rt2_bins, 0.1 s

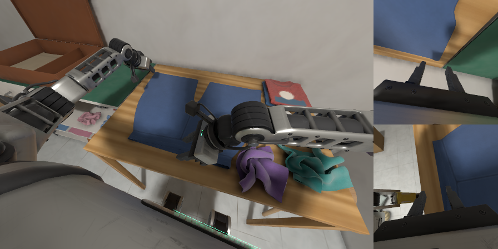R 273 93 86, -4 60 -80, 100 7 0, 50. L 637 436 82, 68 7 -73, -10 99 0, 50. Base. Head 20 52. Camera 111 26 427, 58 21 -79, 34 -94 0

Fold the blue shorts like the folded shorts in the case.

0 128 141 126 131 128 129 139 132 129 128 128 128 131 139 128 128 128 128 128
